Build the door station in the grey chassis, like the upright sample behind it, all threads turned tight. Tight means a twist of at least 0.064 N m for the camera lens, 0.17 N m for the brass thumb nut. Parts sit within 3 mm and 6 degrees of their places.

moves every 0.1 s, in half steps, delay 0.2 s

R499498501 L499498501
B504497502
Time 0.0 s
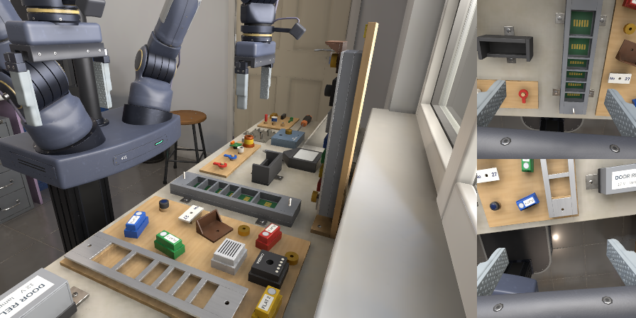C524 R438536363500600500454500411110e371454397 L511542420500600500454500411110e474464487

B514489507
B525480513
B530477515
B524481512
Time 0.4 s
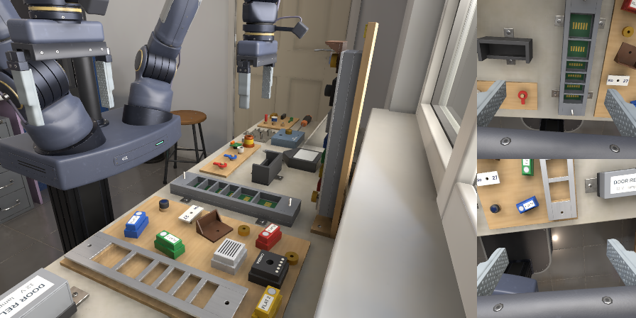C524 R441535360500600500455500411110e373454394 L513542419500600500455500411110e475464485

B512491506
hold
hold
hold
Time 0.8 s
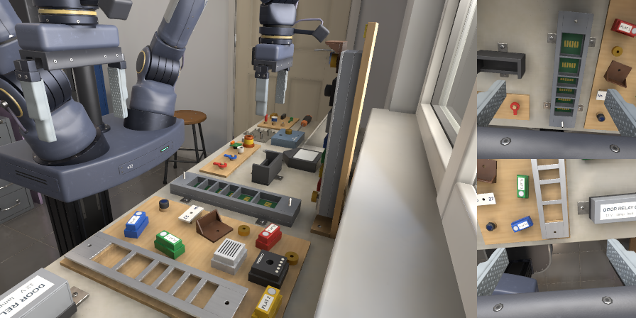C524 R449536350499600501458500409110e381454382 L520543411500600501458500409110e479464476

hold
hold
hold
R499498504
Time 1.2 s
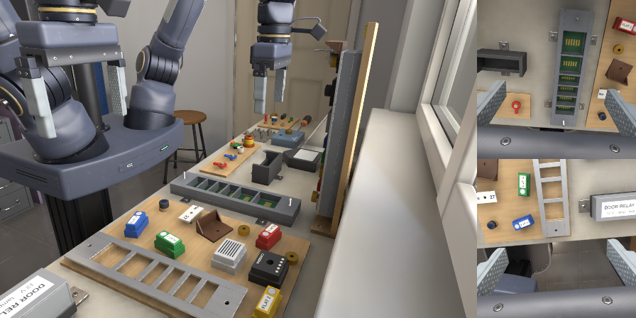C524 R449536351500600500458500409110e381454383 L519542412500600500458500409110e479464477

hold
hold
hold
R511506500500500500460 L501498510
R528518501500500500460 L502498520
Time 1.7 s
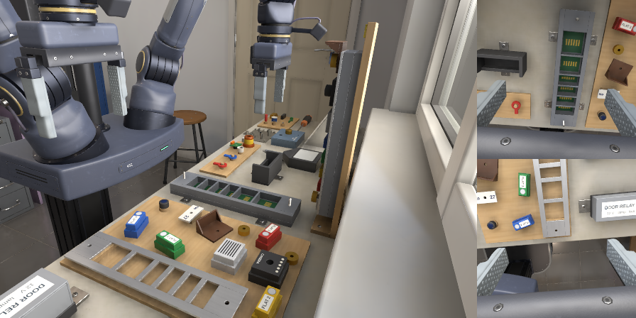C524 R449536352500600500458500409110e381454383 L519542412500600500458500409110e479464477

R554534498500500500460 L508498531
R574546496 L509498538
R589554495 L512498553
R593558496499500499462 L513498562
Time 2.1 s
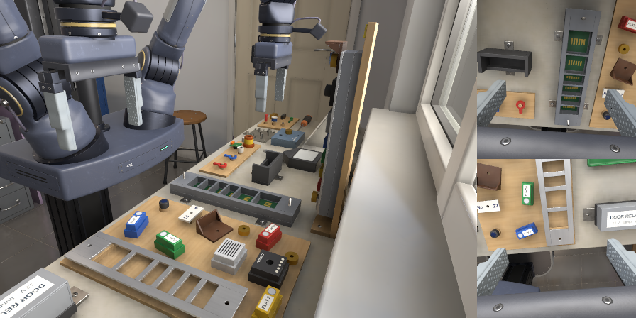C524 R457541351499600500458500409104e387455380 L520542416500600500458500409110e479463479

R598560498 L518498577
R599562496 L520498587
R599562493 L522498595
R596560493 L524496597
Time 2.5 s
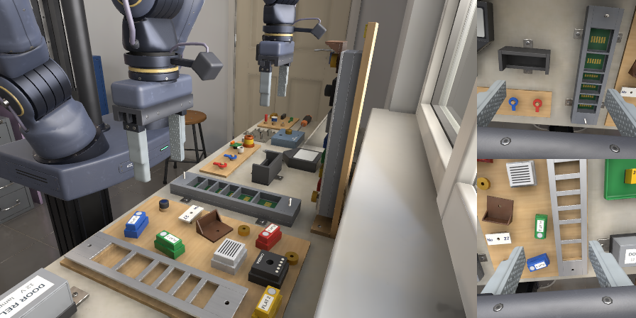C524 R477554350499600500458500409070e407459372 L524542430500600500458500409110e478461488

R598560495500502497500 L524496597
R598560495 L521498591
R599562493 L518498582
R595562495 L516498571
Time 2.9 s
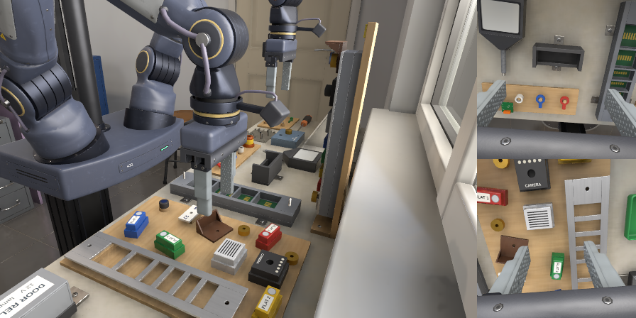C524 R497567349499600500457500410059e429468367 L528542449500600500458500409110e475458500

R576566496 L513498557
R550564497 L509498541
R524552496 L505498531
R507534499 L504498524
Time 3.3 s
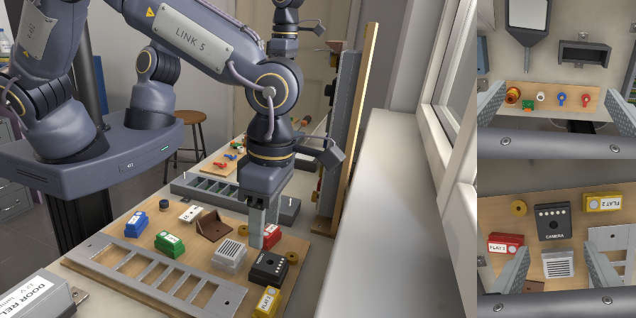C524 R515581348499600500457500410059e447483366 L532542463500600500458500409110e472457507

R500516500 L501498516
hold
hold
hold
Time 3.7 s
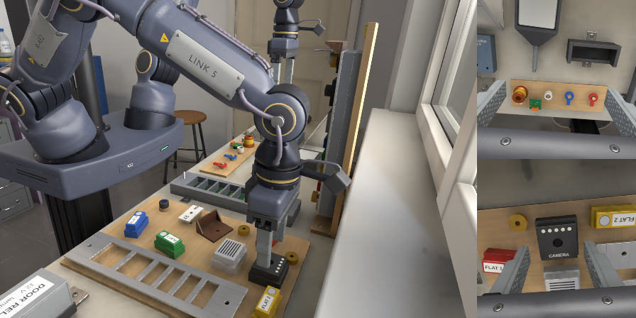C524 R517587348500600500457500410059e451489365 L533542467500600500458500409110e471457509

hold
hold
R497496500 L497498500
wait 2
L497498500
R499498501
R499500501
R499508501
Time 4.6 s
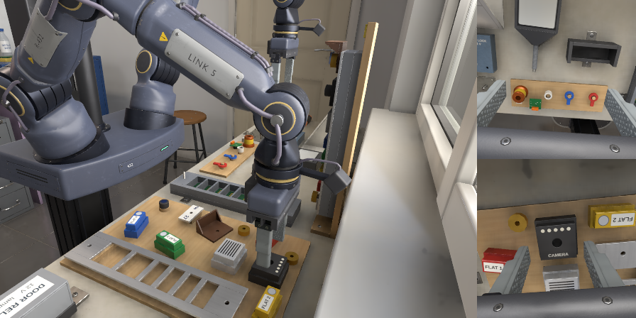C524 R517587347500600500457500410059e451488365 L532542467500600500458500409110e471457509

R496518501500498500500
R496528501
R497532500
R499526499
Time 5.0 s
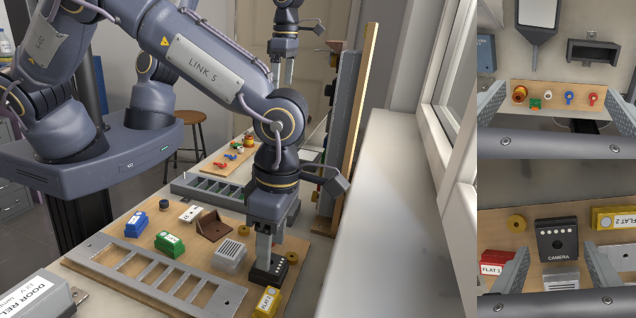C524 R517589348500600500458500409059e452489365 L532542467500600500458500409110e471457509

R499516499500500500480
R499508501
R499504501
hold
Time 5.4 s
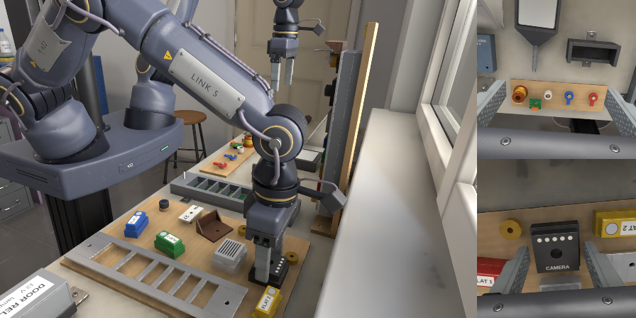C524 R517595347500600500458500409059e453492364 L532542467500600500458500409110e471457509

R499500501
hold
hold
R499500501500500500490
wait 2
R497484500
R499464501
R500434508
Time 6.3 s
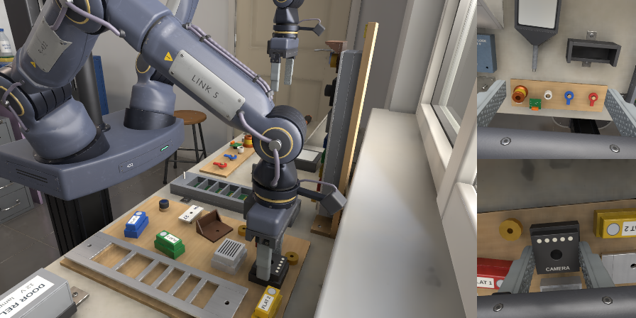C524 R517595348500600500458500409047e453492364 L532542467500600500458500409110e471457509

R500414523
R503430558
R505462595
R508486615
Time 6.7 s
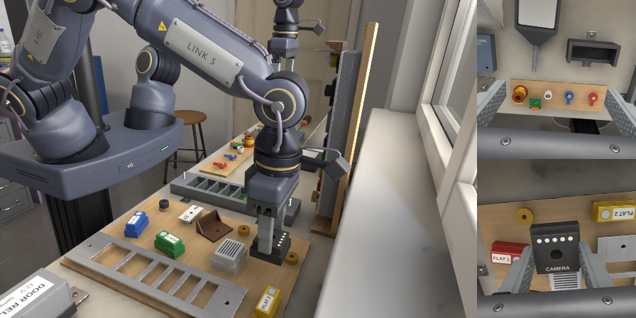C524 R517581351500600500458500409047e450486366 L532542467500600500458500409110e471457509

R508494620
R508498620
R506500619
R508500620
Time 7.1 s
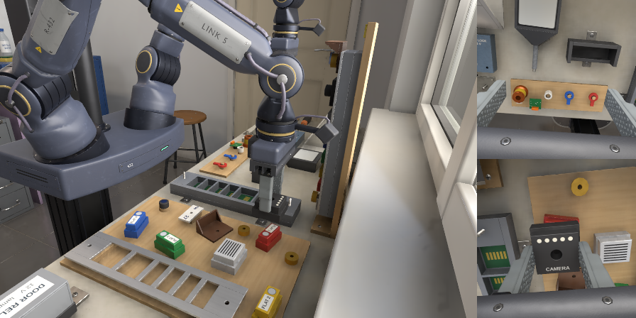C524 R518578374500600500458500409047e451479376 L532542467500600500458500409110e471457509

R506504610500502500500
R504524582
R502542548
R500540514
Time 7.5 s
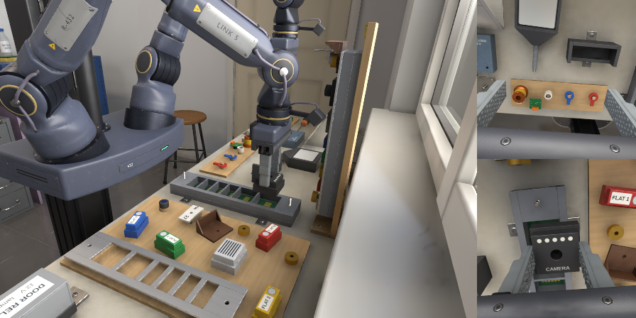C524 R520579398500600500457500410047e454477388 L532542467500600500458500409110e471457509

R499526501
R499514499
hold
hold
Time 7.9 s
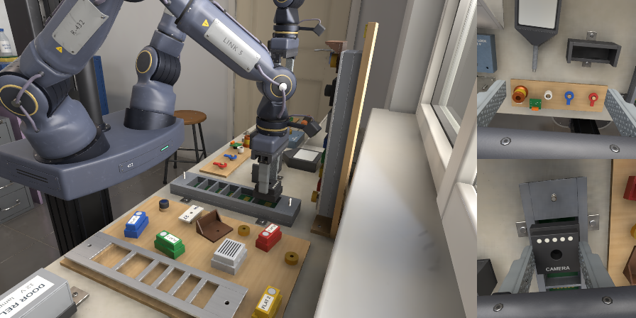C524 R520587401500600500457500410047e458481391 L532542467500600500458500409110e471457509

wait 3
R496500499501498499500
R494502497
R496506499
R497508500
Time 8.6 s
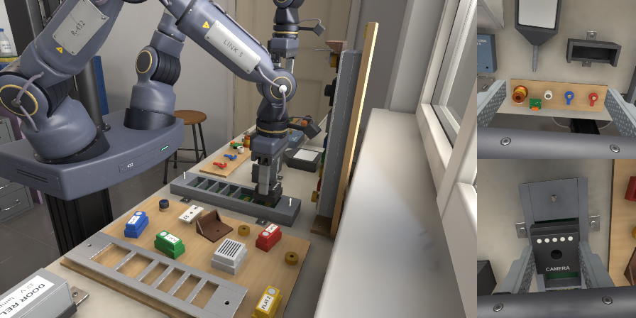C524 R520587401500600500457500410047e458481391 L532542467500600500458500409110e471457509

R497510500
R497510500
R497510500
R499512501
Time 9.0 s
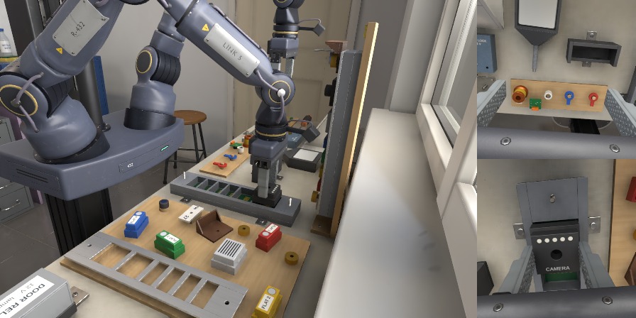C524 R520589401500600501458501409047e459482390 L532542467500600500458500409110e471457509

R499512501
R499510501
R499508501
R500508500e504508493
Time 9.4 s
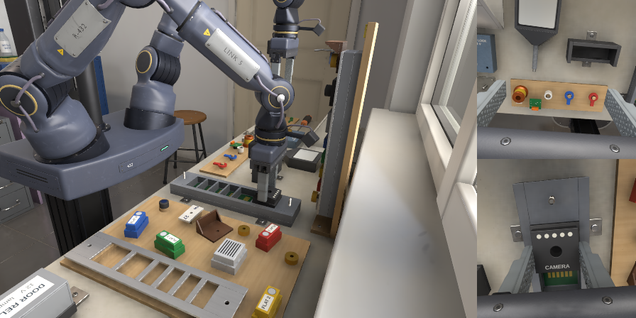C524 R520592401500600500458500409047e460483391 L532542467500600500458500409110e471457509

Re504508493
hold
hold
R497498500500500500510
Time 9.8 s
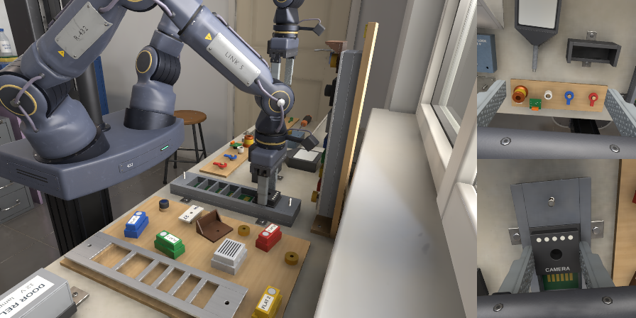C524 R520594401500600500458500409047e461484390 L532542467500600500458500409110e471457509

R497498500500500500509
hold
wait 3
R497496500
R497482500
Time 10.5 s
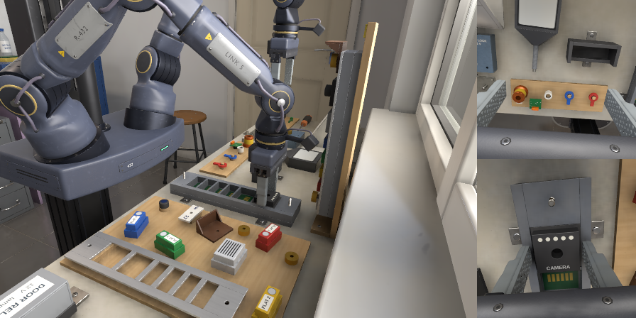C524 R520594401500600500458500409056e461484390 L532542467500600500458500409110e471457509

R497464497500500500503
R493438487
R484424469
R470440434
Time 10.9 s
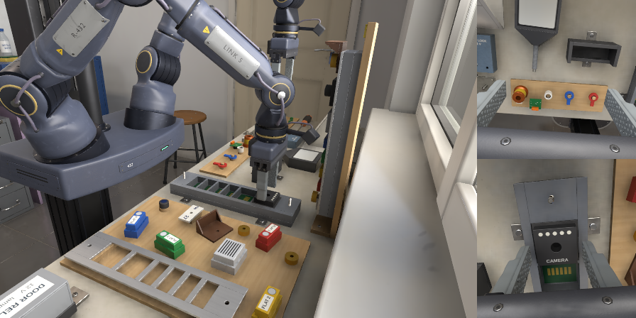C524 R520589401500600500458500409056e459482390 L532542467500600500458500409110e471457509

R455474404
R450496390
R450498387499498499500
R450498387
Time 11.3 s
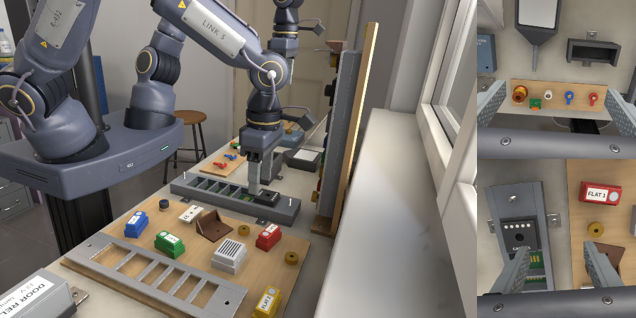C524 R513579386500600500458500409059e450475383 L532542467500600500458500409110e471457509

R450502393
R456516409
R465532426
R480538459
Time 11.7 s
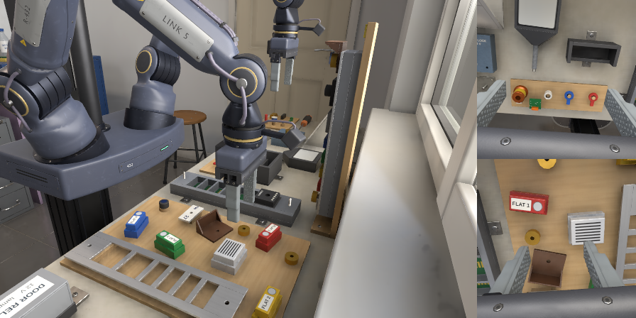C524 R503580363501600500459500409059e441474372 L532542467500600500458500409110e471457509

R492532486
R499518501
hold
hold
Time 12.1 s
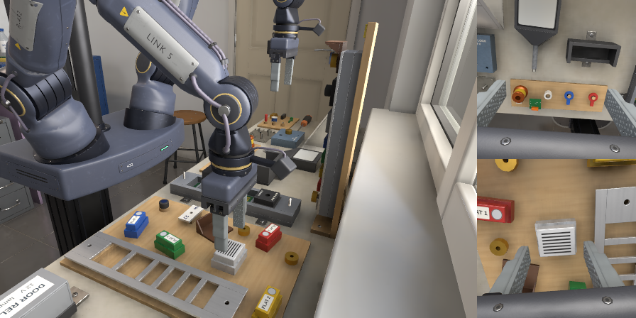C524 R500587355500600500459500409059e441477367 L532542467500600500458500409110e471457509

hold
R499506501
R496518501500502500500
R496528501
R496530501
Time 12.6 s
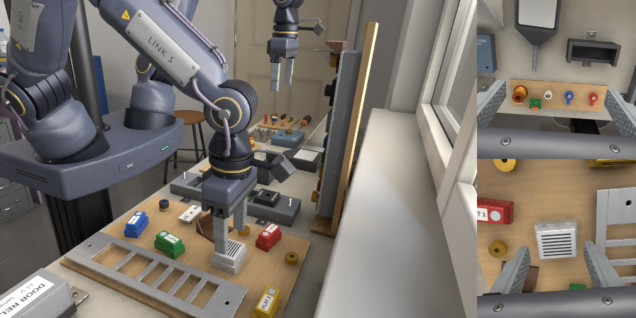C524 R500588355500600500459500409059e442477367 L532542467500600500458500409110e471457509

R497524500
R497516500500500500481
R500508500
R500504500
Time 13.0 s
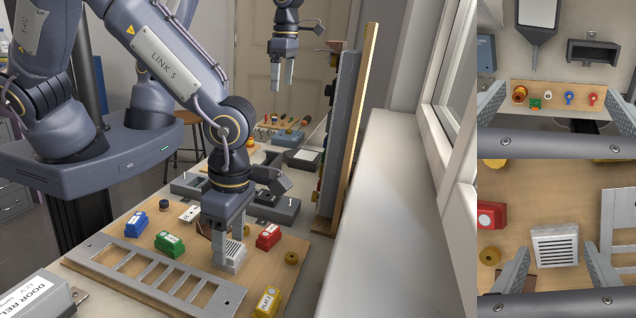C524 R499594355500600500458500409059e444480366 L532542467500600500458500409110e471457509

hold
hold
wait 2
R497484500500500500490
R497464503
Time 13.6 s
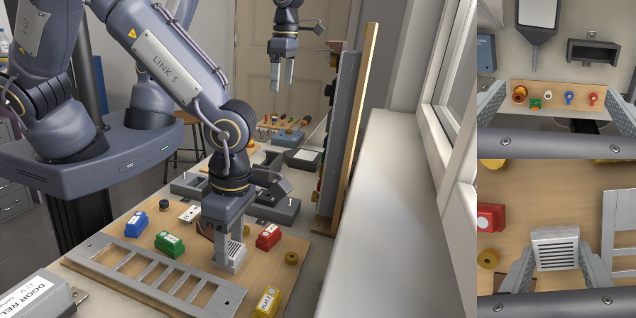C524 R500595355500600500458500409047e445481366 L532542467500600500458500409110e471457509

R500436508
R501420521
R509432555
R514460592
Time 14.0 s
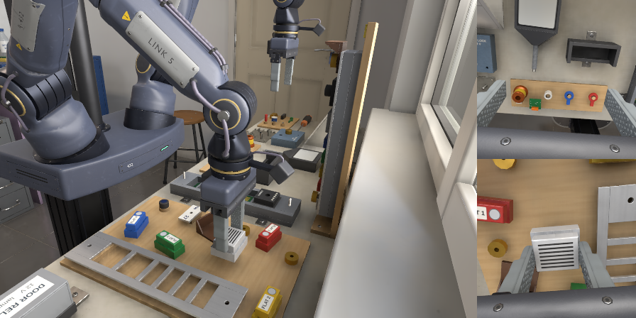C524 R500586356500600500458500409047e442477367 L532542467500600500458500409110e471457509

R518484613
R519494615e522494543
R518500616
R518500613
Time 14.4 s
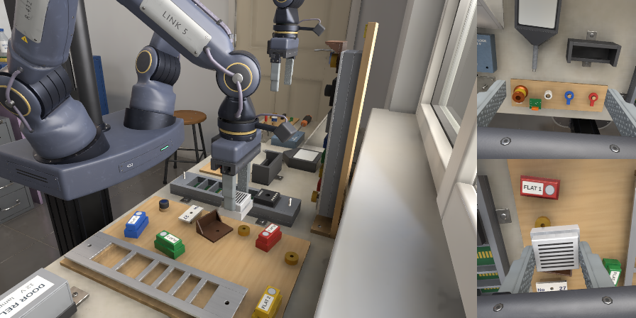C524 R503578375500600500458500409047e440471375 L532542467500600500458500409110e471457509

R516500615
R515506608
R511524578
R505542540
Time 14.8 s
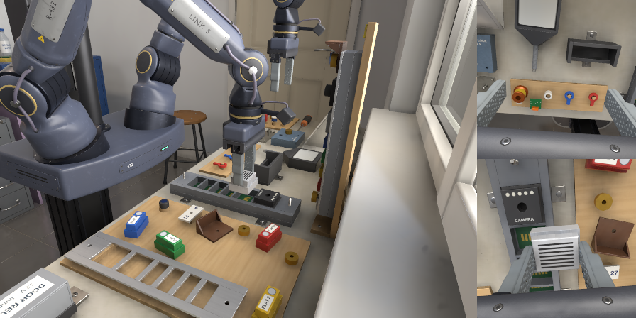C524 R506579399500600500458500409047e446471386 L532542467500600500458500409110e471457509

R501540513
R499528504
R499510499
hold
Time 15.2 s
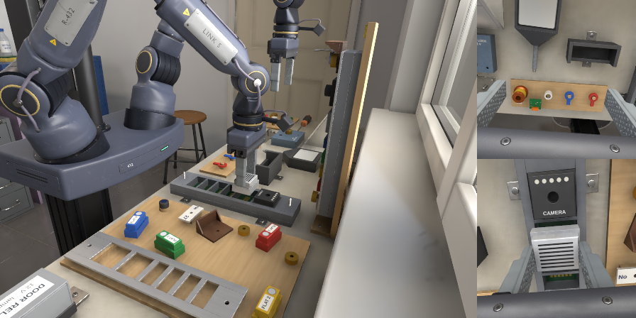C524 R508586407500600500458500409047e452474392 L532542467500600500458500409110e471457509

hold
R497498500
R497500500
R497502500
R499506499
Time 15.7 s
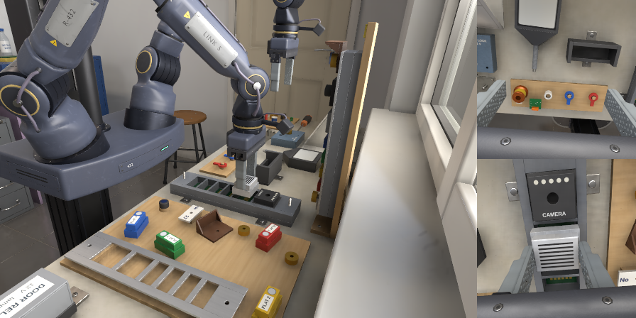C524 R508587407500600500458500409047e452475392 L532542467500600500458500409110e471457509

R499508499
R499510499
R497508500
R497508500
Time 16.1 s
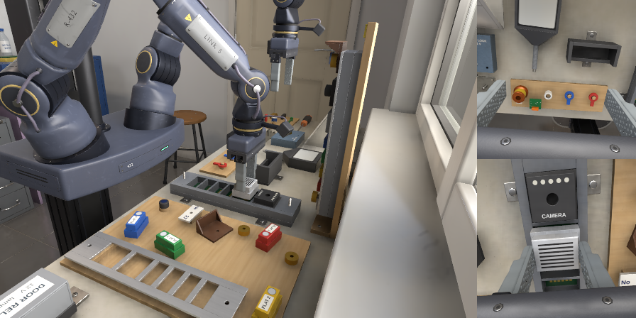C524 R508589407500600500458500409047e453475392 L532542467500600500458500409110e471457509

R497510500
R497510500
R497510500
R497508500
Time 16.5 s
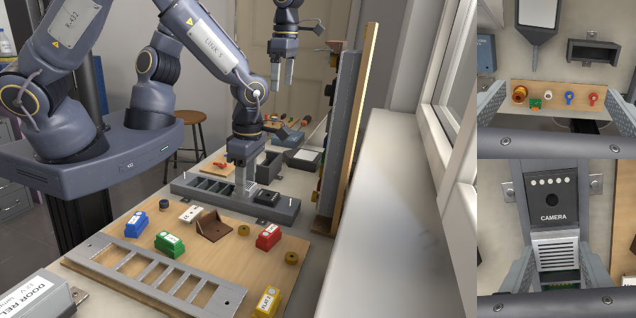C524 R508591407500600500458500409047e454476392 L532542467500600500458500409110e471457509

R497508500
R497508500
hold
hold
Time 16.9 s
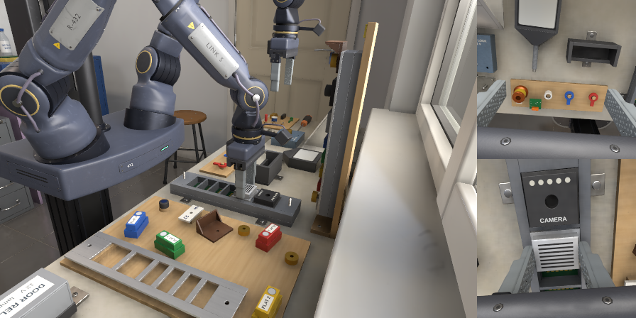C524 R508593407500600500458500409047e455477392 L532542467500600500458500409110e471457509

hold
R497498500501500501510
R497498500501500501509
R497500500500500500500
hold
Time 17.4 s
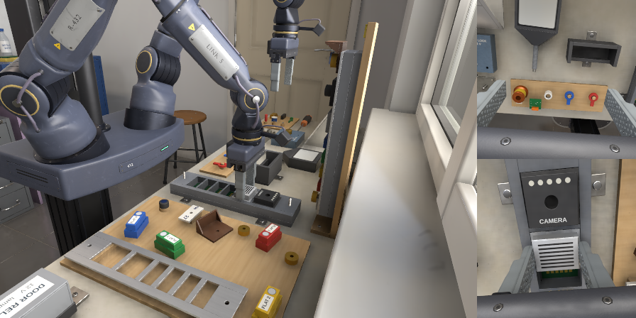C524 R508594407500600500458500409047e456478392 L532542467500600500458500409110e471457509

hold
hold
R499488499
R499472499
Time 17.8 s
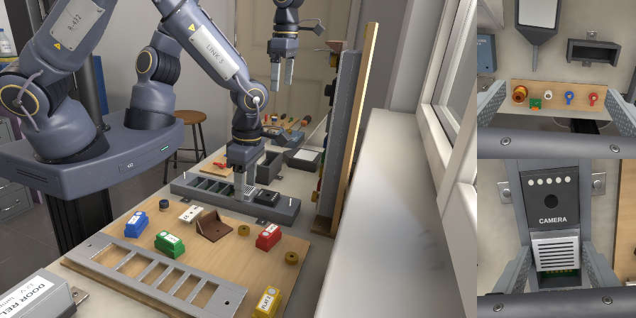C524 R507594407500600500458500409056e456478392 L532542467500600500458500409110e471457509

R494448497500490500503
R483426491500472500500
R468432484500450500500
R457458478500426500500
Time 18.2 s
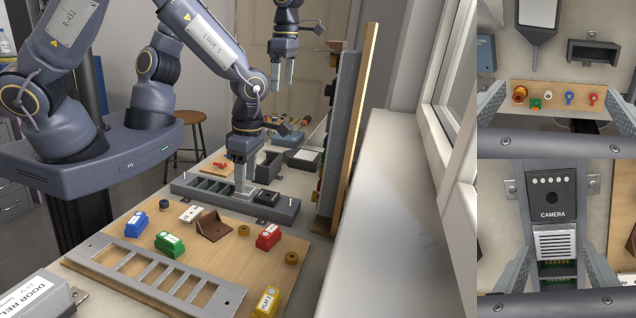C524 R507587406500600500463500407056e453475391 L532542467500600500458500409110e471457509

R448486475500412500500
R447496474500410500500
R445498472500408500500
R445500472500408500500
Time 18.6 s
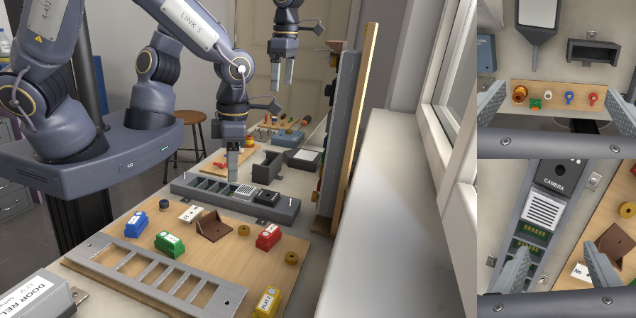C524 R498579401500600500516500401059e443469383 L532542467500600500458500409110e471457509

R445500472500408500500
R448498472500408500500
R448498472500408500500
R445500472500408500500
